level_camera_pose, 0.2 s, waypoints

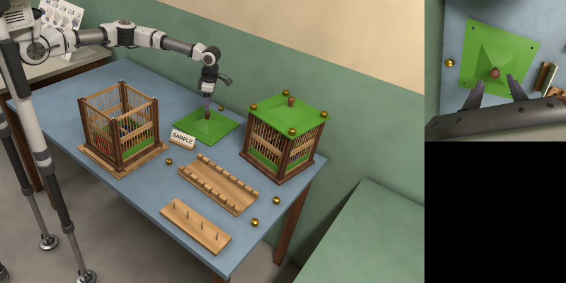R 33 781 1223, 0 100 0, -15 0 -99, 50. Base. Camera 889, 4 63 78, 100 -7 0
R508695556500600500485500401050 B500500500

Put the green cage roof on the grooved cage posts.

R509699556
